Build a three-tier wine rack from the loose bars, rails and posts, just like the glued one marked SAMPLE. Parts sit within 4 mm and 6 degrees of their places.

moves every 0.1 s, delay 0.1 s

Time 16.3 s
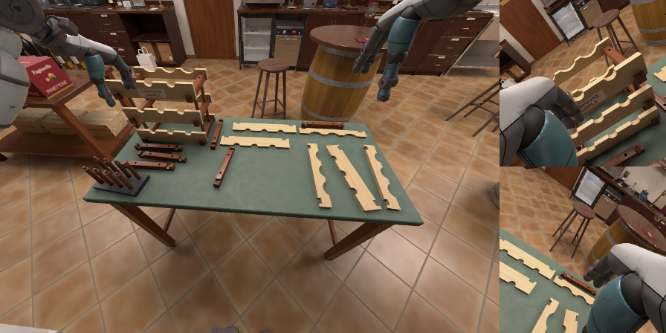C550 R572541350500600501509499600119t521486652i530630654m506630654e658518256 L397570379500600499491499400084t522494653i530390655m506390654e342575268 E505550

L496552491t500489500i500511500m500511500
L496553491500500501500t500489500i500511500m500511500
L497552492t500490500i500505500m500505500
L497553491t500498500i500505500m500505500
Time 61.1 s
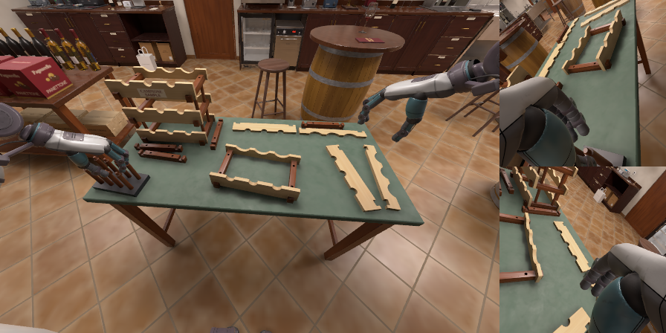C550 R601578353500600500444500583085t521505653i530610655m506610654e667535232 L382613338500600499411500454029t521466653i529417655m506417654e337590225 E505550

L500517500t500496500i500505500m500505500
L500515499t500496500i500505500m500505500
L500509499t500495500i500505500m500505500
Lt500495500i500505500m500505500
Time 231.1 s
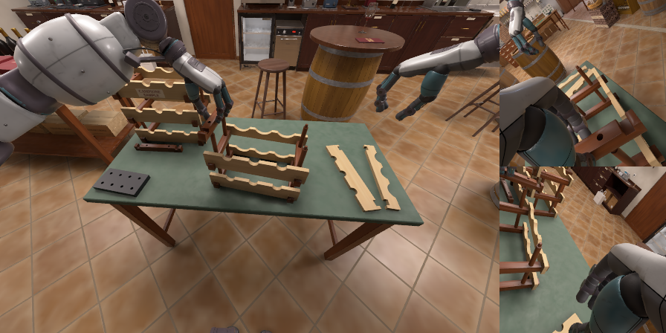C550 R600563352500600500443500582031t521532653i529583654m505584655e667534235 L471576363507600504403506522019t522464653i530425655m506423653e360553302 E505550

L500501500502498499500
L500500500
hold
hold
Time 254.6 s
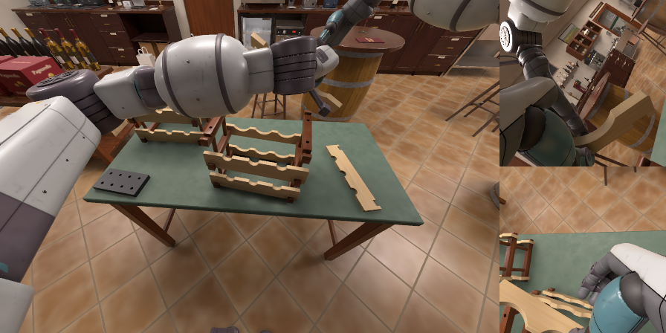C550 R549545399432554451507572569047t521524653i530591654m506591654e623513300 L546560380506576565431550447008t522458653i529429655m505430655e410548332 E505550

R517498502501505494500t500490500i500510500m500510500 L493504501492494499500
R525510503502508491500t500489500i500511500m500511500 L491506501489492498500t501473490m501510495
R531522502502511489500t500489500i500511500m500511500e514492487 L489506502487491498500
R534531501501512487500t500489500i500511500m500511500 L488507503485490498500
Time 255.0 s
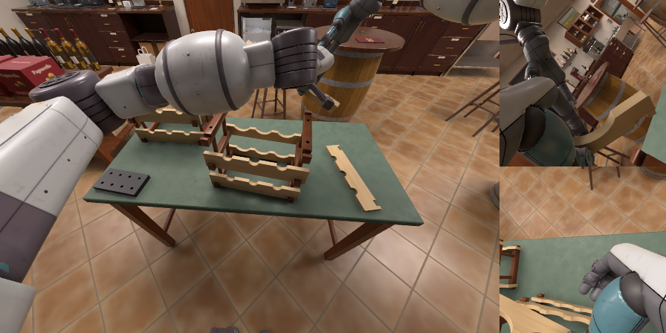C550 R560548400434563460525569568074t521511653i530605655m506606654e627511296 L542563380501585552439542432008t522458653i529429655m505430655e411548332 E505550

R534536499502512486500 L487505503485490498500e503496501
R532541497502512486500 L487506502485490498500e503497501
R531541495502512486500 L487504503485490498500e503498501
R530542493502513486500 L487504503485490498500e503499501
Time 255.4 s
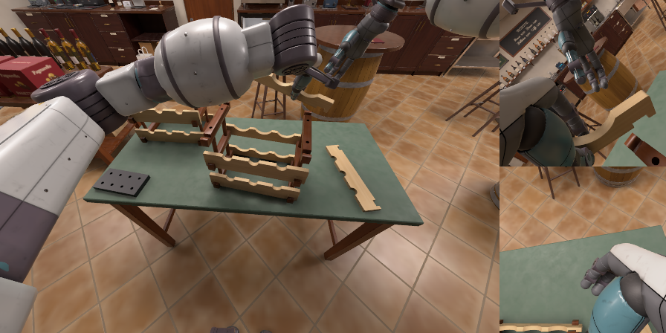C550 R574566400442577473550560563089t521504653i530613655m506613654e633511290 L536566380498595531452527416008t522458653i529430655m505430655e411548332 E505550

R528542490502513486500 L487503503486489498500
R527543487501512486500 L487503503486490498500
R525542485501512486500 L488505503486491499500
R525542484502512485500e508501491 L488507503488492499500
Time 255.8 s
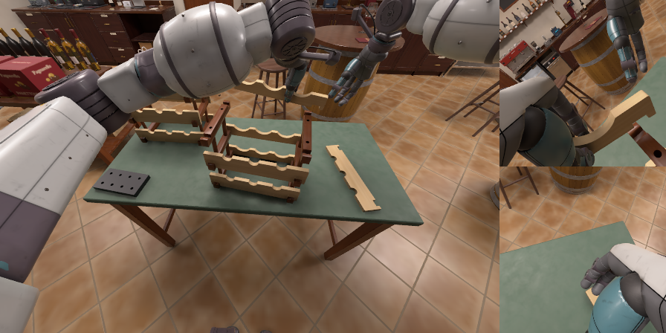C550 R585582396452586483569549554089t521503653i530613655m506613654e639513284 L531568381498599513464511407008t521458653i529430655m505430655e412549332 E505550

R523541482502512485500e506500493 L492511502492494499500
R522540479501512486500e505503495 L495513501496496500500
R520539476501513486500e503505498 L498509500498498500500
R519539474501513486500e502505499
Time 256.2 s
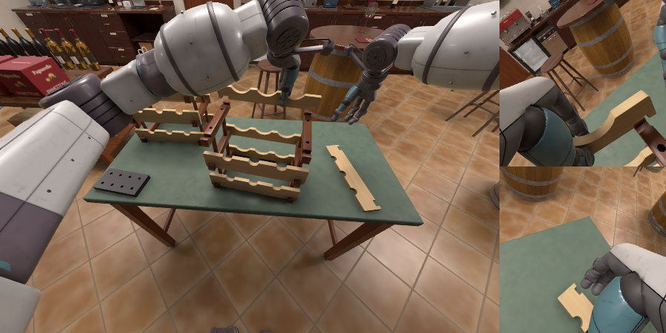C550 R596600388469595493586531540089t521503653i530613655m506613654e642514281 L528573381499600502472501404008t521458653i529430655m505430655e412552332 E505550

R518536473501512486500e501504500
R517534471501512486500e501507501
R515536469501512486500e503521502 Le500498500
R513538469501512486500e502524503
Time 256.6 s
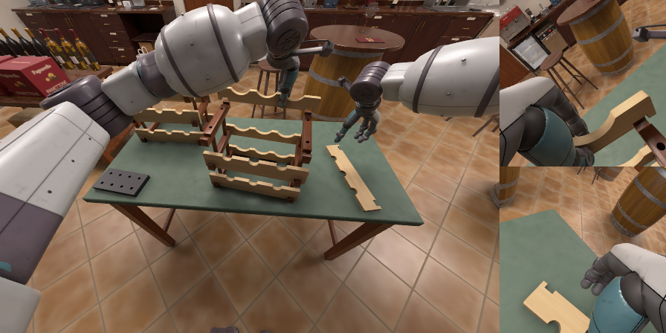C550 R605617375491600500597509521089t521503653i530613655m506613654e643518281 L528573381499600502472501404008t521458653i529430655m505430655e412551332 E505550

R510540474500509489500
R506538482500506493500e498523506
R503534489499504496500e501529503 Lt500473490m502511495
R501523496
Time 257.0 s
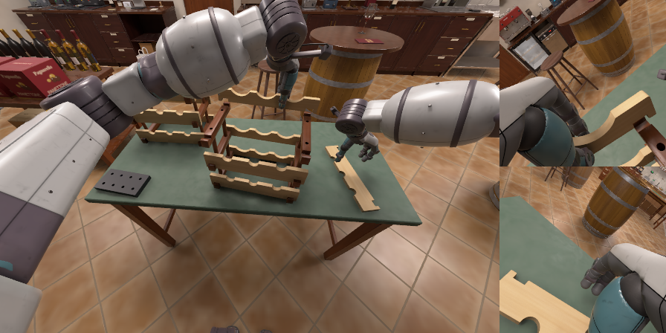C550 R608633366502600500599498512089t521503653i530613655m506613654e643530283 L528574381499600501472501404008t521458653i529430655m505430655e412552332 E505550

R501510499
R500504499
hold
hold
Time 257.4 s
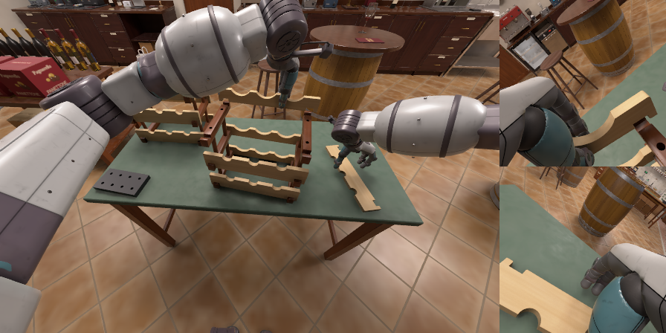C550 R609637366503600500599497511089t521503653i530613655m506613654e643532283 L528573381499600502472501404008t521458653i529430655m506429655e412551332 E505550

L500502500500499501500
L500504500501498502500
L501504500501498502500
L501503499501498501500
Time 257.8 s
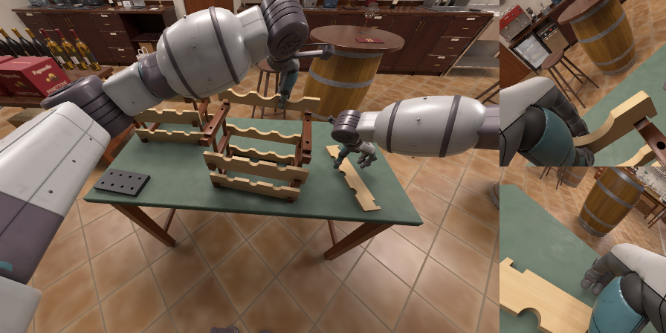C550 R609637366503600500599497511089t521503653i530613655m506613654e643532283 L528574381497600502474501404008t521458653i529430655m506429655e413551332 E505550

L500502499501498501500
hold
hold
hold
